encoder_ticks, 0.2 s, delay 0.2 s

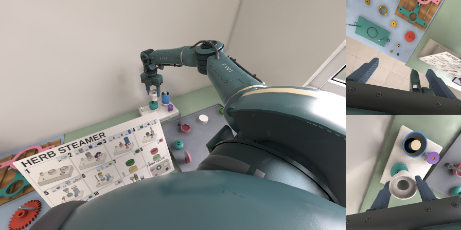R joints 95 40 -110 56 -77 78 -102, 590 -364 170, 1 0 -100, -90 -43 -1, 55. L joints -25 130 36 88 125 -95 21, 438 367 434, 0 0 -100, 0 -100 0, 110. Torso joints 448. Base. Head -43 46. Camera 89 -55 577, 51 -48 -72, -68 -73 0
3124,2507,797,2684,1169,2931,889,55,1760,3527,2463,3052,3475,968,2288,110,448,0,0,2048,1560,2568

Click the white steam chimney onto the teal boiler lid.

3113,2474,803,2638,1173,2932,877,45,1760,3527,2463,3051,3476,968,2288,110,448,0,0,2048,1560,2568
